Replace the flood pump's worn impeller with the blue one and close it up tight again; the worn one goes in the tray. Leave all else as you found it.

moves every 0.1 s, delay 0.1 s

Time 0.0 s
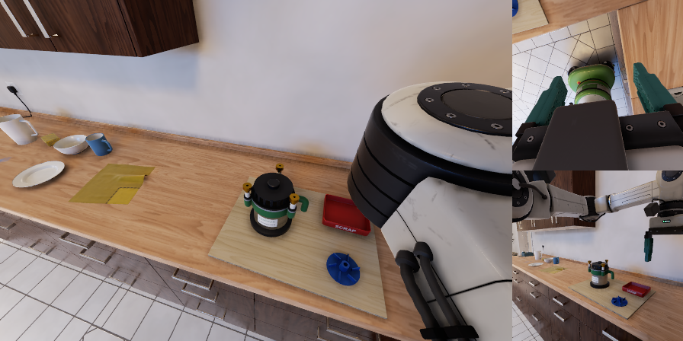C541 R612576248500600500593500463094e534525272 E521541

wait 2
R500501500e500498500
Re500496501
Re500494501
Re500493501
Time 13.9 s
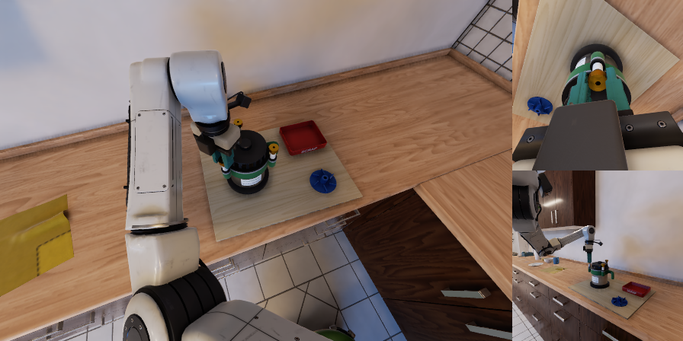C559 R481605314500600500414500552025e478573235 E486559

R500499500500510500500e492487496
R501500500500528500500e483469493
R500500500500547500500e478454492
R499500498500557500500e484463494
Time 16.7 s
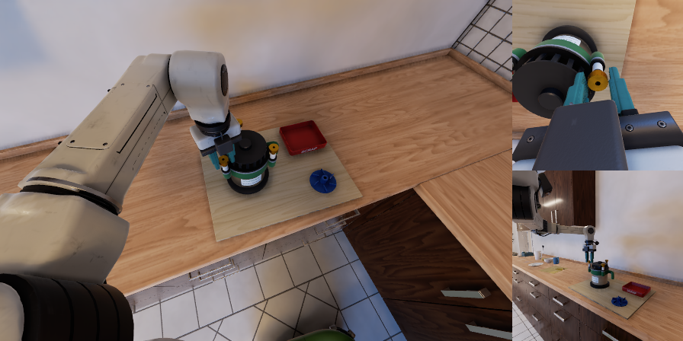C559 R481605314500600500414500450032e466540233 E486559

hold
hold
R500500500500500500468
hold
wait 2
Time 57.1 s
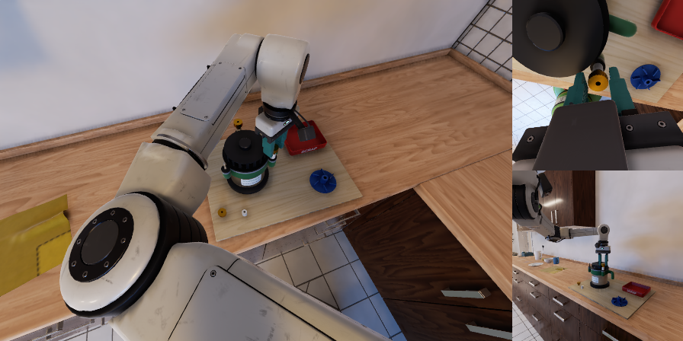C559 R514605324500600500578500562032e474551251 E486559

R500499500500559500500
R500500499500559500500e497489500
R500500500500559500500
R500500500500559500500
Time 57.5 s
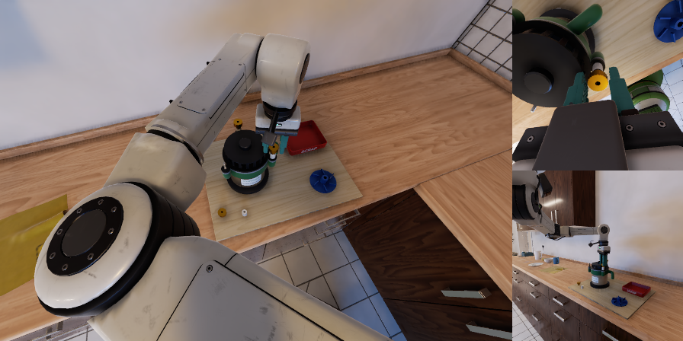C559 R514605323500600500598500481032e474547251 E486559

R500499500500559500500e498490500
R500499499500559500500
R500500499500559500500
R500500500500559500500
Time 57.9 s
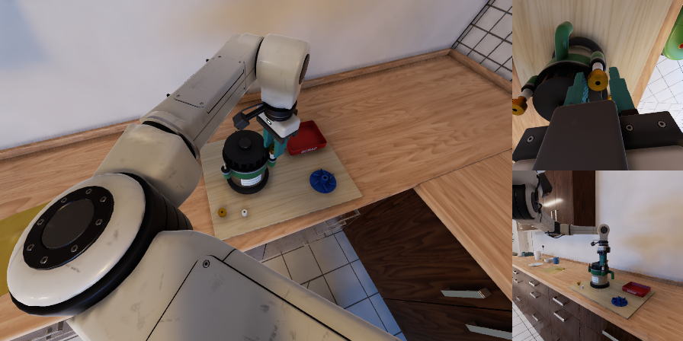C559 R514605323500600500549500413032e473543252 E486559

R500499500500559500500
R501499500500560500500
R501500500500560500500
R500500500500559500500e499494500
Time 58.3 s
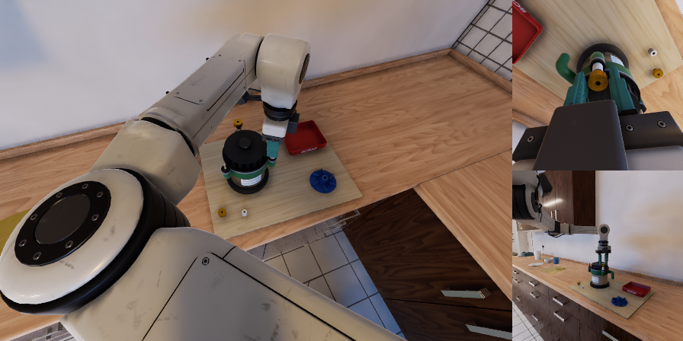C559 R514605323500600500465500406032e473542252 E486559

R500500500500559500500
R500499500500559500500e499491501
R500499500500555500500
R500499500500535500500
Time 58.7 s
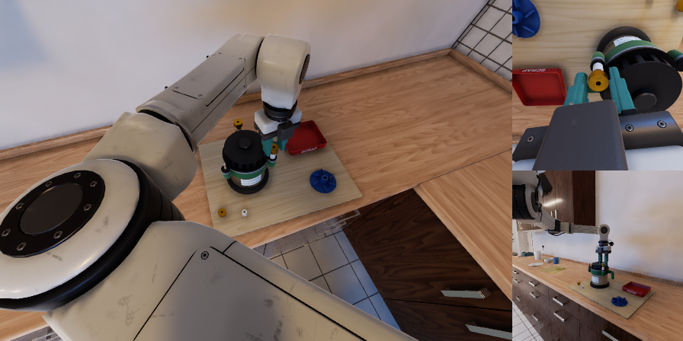C559 R514605324500600500410500456032e473540252 E486559

R500500500500513500500
hold
R500500499500500500500
hold
R500499500500500500468
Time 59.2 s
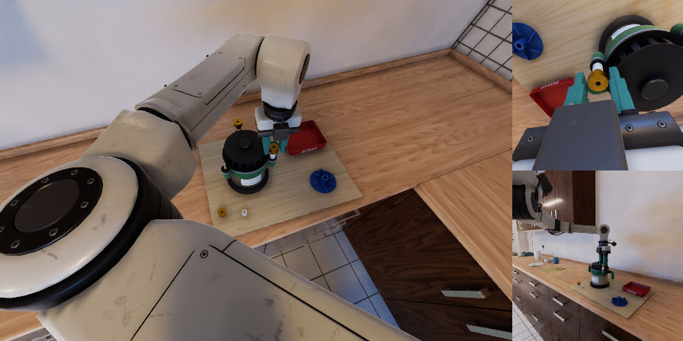C559 R514605324500600500401500486032e473539252 E486559

hold
hold
hold
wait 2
R500500500500487500500
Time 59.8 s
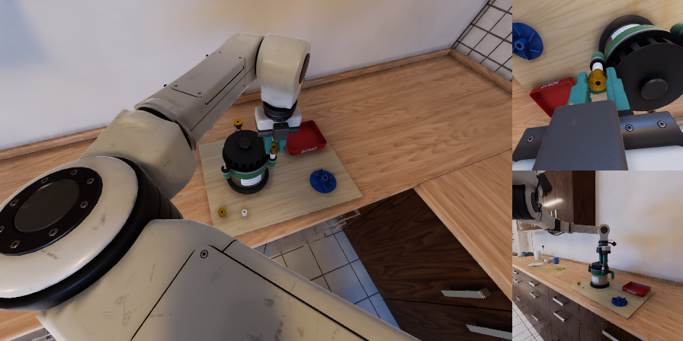C559 R514605324500600500401500486024e473539253 E486559

R500499500500463500500e500503499
R500499500500445500500
R500499500500439500500e500504499
R500499500500439500500
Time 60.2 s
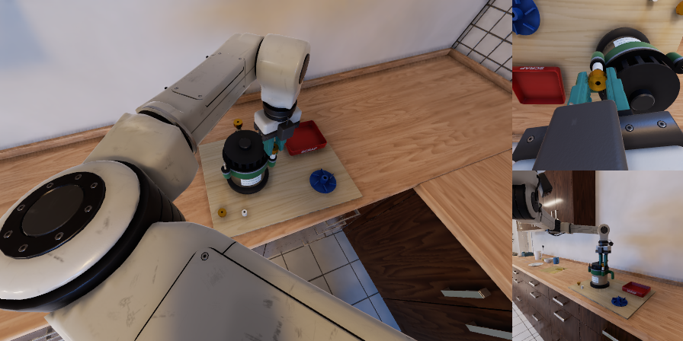C559 R514605324500600500417500444024e473540252 E486559

R500499500500439500500
R500499500500439500500e500505498
R500499500500438500500
R500499500500438500500
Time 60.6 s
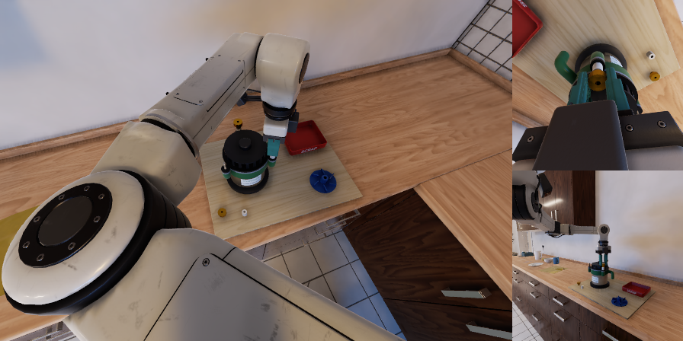C559 R514605323500600500492500400024e473543252 E486559

R501499500500439500500e501508499
R501499500500439500500
R500499500500439500500e502508500
R500499500500438500500
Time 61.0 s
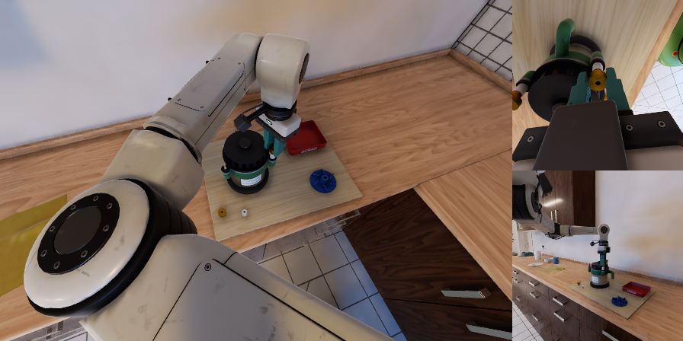C559 R514605323500600500565500424024e473546251 E486559

R500499500500438500500e502509499
R500499500500439500500
R500499500500439500500e502509499
R500499500500439500500
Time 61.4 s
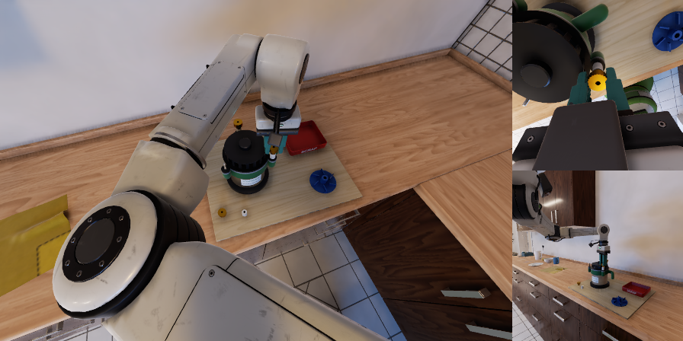C559 R514605323500600500599500515024e474551251 E486559

R500499500500439500500
R500498500500438500500e504511500
R500497500500438500500
R500497500500439500500e504511500
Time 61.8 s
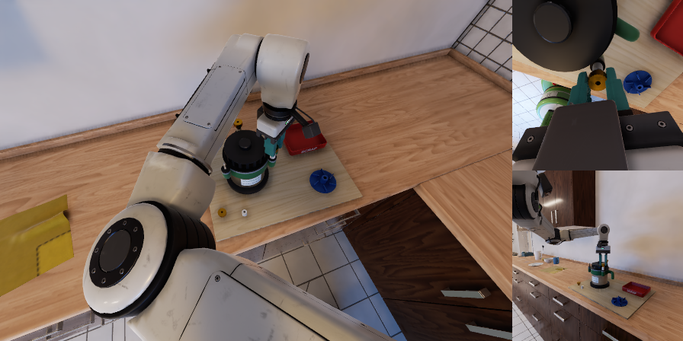C559 R514605323500600500550500587024e476556251 E486559

R500497500500439500500
R500497500500439500500e505512501
R500497500500438500500
R500497500500452500500
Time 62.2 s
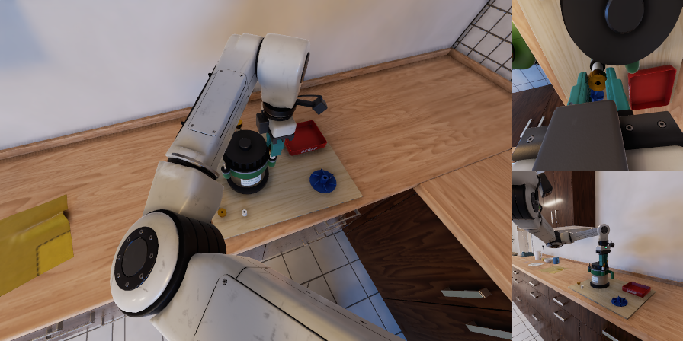C559 R514605323500600500463500593024e478561250 E486559

R500497500500476500500
hold
hold
hold
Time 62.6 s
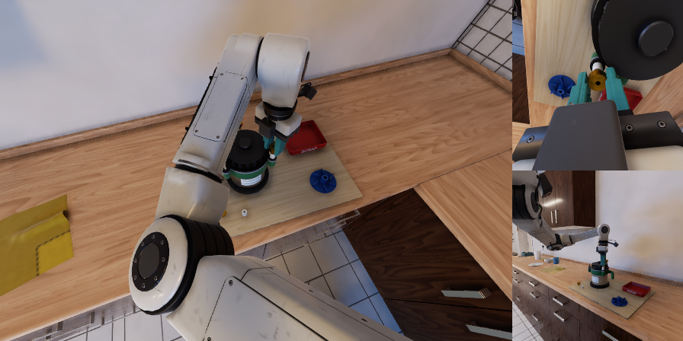C559 R514605323500600500427500568024e480565251 E486559

R500498500500501500510
R500499500500503500508
R500500500500505500500
R500500500500510500500e497494499
R500500500500528500500e490479499
